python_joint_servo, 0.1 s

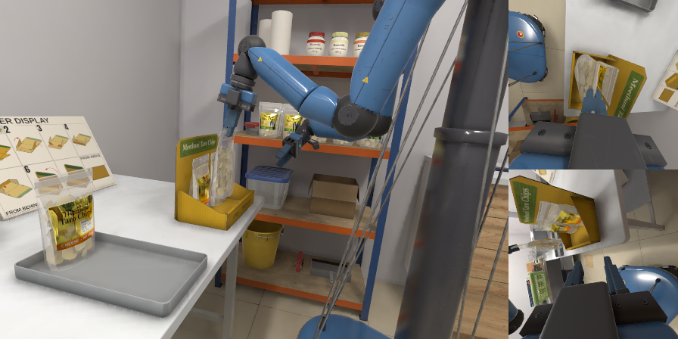R joints 42 -8 97 53 -98 -28, 397 -267 902, 42 68 -60, 0 -66 -75, 40. L joints -19 11 113 -5 -111 106, 500 90 1026, 24 1 -97, 97 -2 24, 2. Torso joints 781. Base. Camera 235 842 1092, 23 -95 -21, -97 -25 8
right.servo_j([0.740, -0.141, 1.687, 0.918, -1.706, -0.486])
right.gripper.move(0.040)
left.servo_j([-0.335, 0.189, 1.976, -0.091, -1.937, 1.849])
left.gripper.move(0.002)
torso.move(0.781)
base.move(0.000, 0.000, 0.000)

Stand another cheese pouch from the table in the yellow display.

left.servo_j([-0.445, 0.244, 1.887, -0.100, -1.929, 1.948])
left.gripper.move(0.000)
